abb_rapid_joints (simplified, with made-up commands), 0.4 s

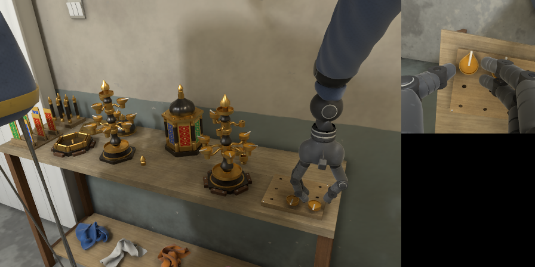R joints 84 56 -123 91 -52 -5 12, 687 -513 69, 0 -1 -100, -38 93 0, 37, tips 0 -31 177, 15 29 178, -15 29 178. Torso joints 912. Camera -69 -799 643, 65 62 -44, 67 -74 -6
MoveAbsJ [83.5,56.3,-123.3,90.9,-51.8,-4.6,12.1], v10, fine, tool0;
g_MoveTo 36.9;
Set_thumb [0.0,-30.6,176.5];
Set_index [15.2,28.7,177.8];
Set_middle [-15.2,29.0,178.1];
Set_torso [911.6];

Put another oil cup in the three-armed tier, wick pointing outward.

MoveAbsJ [80.9,55.1,-122.9,88.5,-49.9,-4.7,11.7], v80, fine, tool0;
g_MoveTo 37.1;
Set_thumb [0.0,-29.8,176.5];
Set_index [15.2,28.8,177.7];
Set_middle [-15.2,29.1,178.0];
